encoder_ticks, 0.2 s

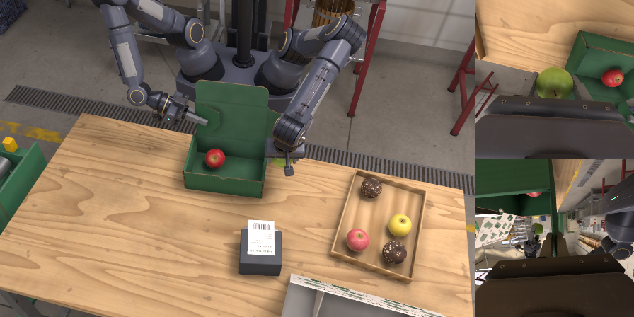R joints 22 35 10 122 56 55 29, 370 -61 168, 0 94 -34, -100 -1 -2, 8. L joints 11 43 21 82 -29 83 30, 471 210 150, -34 -2 -94, 15 -99 -3, 66. Torso joints 505. Base. Camera 1391 217 1246, -63 -10 -77, -18 98 2
2300,2444,2159,3433,2687,2674,2377,8,2174,2535,2282,2978,1719,2988,2385,66,505,0,0,2048

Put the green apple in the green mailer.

2300,2445,2158,3433,2686,2672,2375,7,2110,2593,2315,2954,1730,3014,2435,61,506,0,0,2048
